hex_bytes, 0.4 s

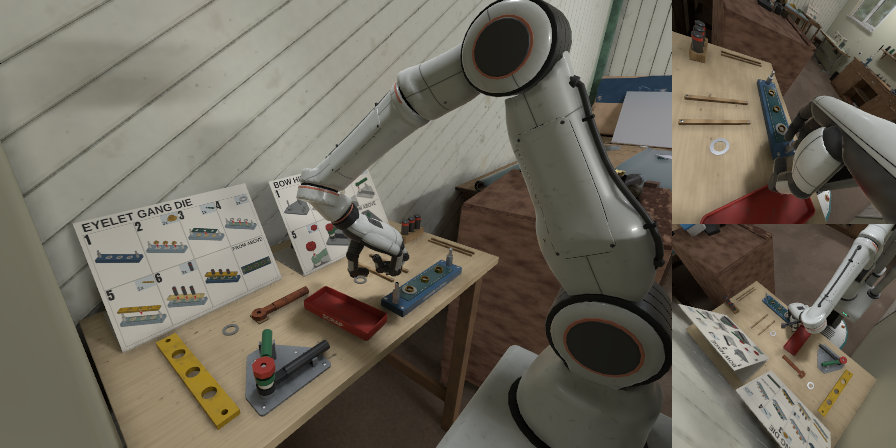R 93 463 740, 1 100 8, 99 -2 13, 21, tips 24 37 155, 24 97 157, 9 62 105, -14 58 92, -30 55 84. Base. Camera 546, -1 39 92, 100 2 0

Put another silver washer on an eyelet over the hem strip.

7C73668048038D37F9D87800800800800800800800800800800800800800800800800800800
